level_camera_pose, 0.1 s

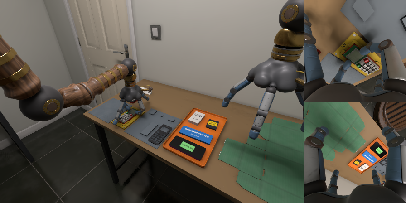R 334 313 397, 0 100 0, -78 0 63, 195, tips 0 -110 179, 109 0 179, 0 109 179, -109 0 179. L -142 539 750, -4 100 2, 81 4 -59, 43, tips 0 32 163, 146 0 158, 0 -31 163, -143 0 161. Base. Camera 1358, -3 53 85, 100 5 0
R583578349500600500422500563195t500500500i500500500m500500500r500500500 L464635437496600502581504441043t500500500i500500500m500500500r500500500 B500500500

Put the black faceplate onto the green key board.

L465634437496600502581504441039t500497500i499500500m500503500r497500497
